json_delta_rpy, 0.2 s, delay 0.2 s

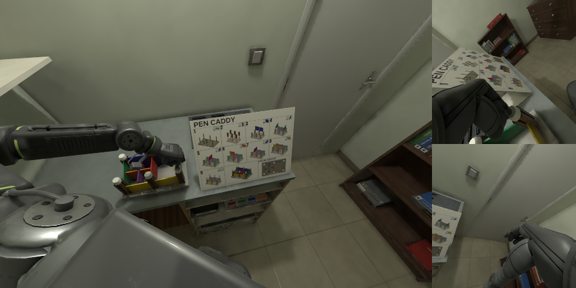R 524 -267 486, 0 0 -100, 100 0 0, 81, tips 13 -11 103, 18 89 104, 3 90 105, -10 90 102, -24 88 86. L 339 279 134, 1 0 -100, -58 81 -1, 0, tips 17 -36 68, 15 -36 103, 5 -37 62, -9 -33 56, -18 -32 50. Base. Head 23 49. Camera 123 29 600, 61 26 -75, 39 -92 0

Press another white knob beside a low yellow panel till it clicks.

{"right": {"position": {"x": 0.0, "y": -0.3, "z": -0.1}}, "left": {"position": {"x": -0.5, "y": -0.2, "z": -0.2}, "index": {"index_x": -1.1, "index_y": -2.3, "index_z": 1.2}}}
